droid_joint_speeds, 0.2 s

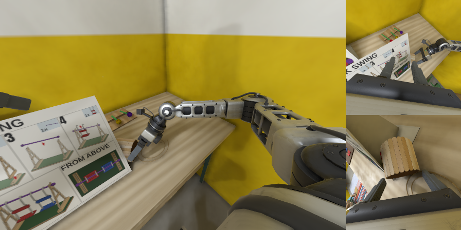R joints 68 52 -81 107 -82 50 1, 437 -85 827, 10 66 -75, 72 -57 -41, 97. L joints 107 53 -67 124 -86 77 37, 409 99 1119, 54 -46 -71, -65 -76 0, 44. Torso joints 328. Base. Camera 113 -47 1216, 68 -44 -59, -54 -84 0

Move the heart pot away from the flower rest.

[0.01, -0.15, -0.01, -0.12, -0.04, 0.00, 0.04, 0.12, 0.00, 0.00, 0.00, 0.00, 0.00, 0.00, 0.00, 0.60, 0.000, 0.000, 0.000, 0.00]
